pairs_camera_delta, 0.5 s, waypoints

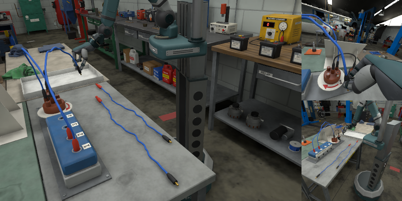R -373 -170 1157, -13 99 -5, -99 -12 9, 4, tips 16 28 125, 17 50 125, 6 45 63. Base. Camera 1414, -5 -89 -45

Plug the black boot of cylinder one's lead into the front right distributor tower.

position x=-67 y=+37 z=-37 rotation rx=-9.5 ry=+9.2 rz=-1.4 grip=-4 thumb thumb_x=+5 thumb_y=+26 thumb_z=-9 index index_x=+4 index_y=-21 index_z=-10 middle middle_x=+0 middle_y=+0 middle_z=+0 | base forward=+0 left=+0 turn_left=+0.0
